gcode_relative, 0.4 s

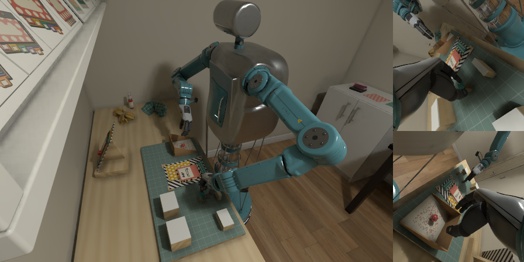R 299 -25 932, 31 2 -95, -5 100 1, 50, tips 15 14 124, 21 79 125, 4 79 125. L 298 341 858, 32 1 -95, -4 100 0, 11, tips 15 -29 125, 16 -66 125, 6 -43 75. Base. Camera 491 807 1550, -25 -77 -59, -96 29 3

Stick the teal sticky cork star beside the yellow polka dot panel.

T1 G91 G1 X0.0 Y0.0 Z0.0 A0.0 B0.0 C0.0 S50.3
T2 G91 G1 X0.0 Y0.0 Z0.0 A0.0 B0.0 C0.0 S0.0
T2 M100 (thumb) 0.1 -5.8 -1.1
T2 M100 (index) 0.0 4.6 -1.1
T2 M100 (middle) 0.1 0.8 -1.4
